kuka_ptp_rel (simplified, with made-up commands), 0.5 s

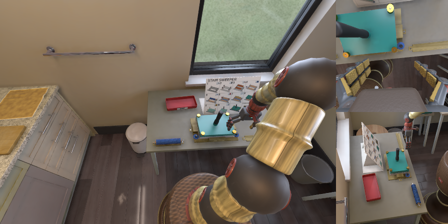R joints 49 9 34 98 0 39 -33, 367 -388 179, -1 0 -100, -27 -96 0, 131. Torso joints 267. Base. Camera 46 167 951, 58 -16 -80, -27 -96 0

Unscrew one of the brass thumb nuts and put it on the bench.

PTP_REL {A1 -0.83, A2 3.97, A3 0.53, A4 -3.02, A5 -0.17, A6 -1.27, A7 27.42}
GRIP(69.5)
SET_base({forward -0.3, left 0.0, turn_left 0.00})
